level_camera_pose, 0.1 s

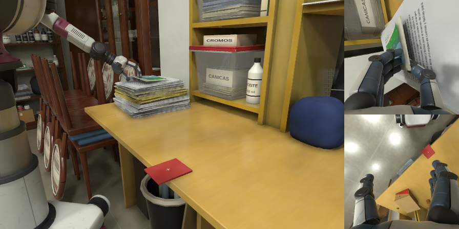R -119 -103 338, 0 100 0, 19 0 98, 126, tips 0 -75 145, 23 74 147, 0 74 147, -23 74 147. L -184 190 1225, 80 58 14, -57 82 -10, 0, tips 0 11 145, 23 -5 146, 0 -6 145, -23 -7 145. Camera 362, -1 32 95, 100 2 0
R470474334500600500519500598126t500500500i500500500m500500500r500500500 L454548556580558514443582490000t500500500i500500500m500500500r500500500

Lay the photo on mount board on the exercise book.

L455548557571569512432572488000t500495498i500503500m500501500r500502499
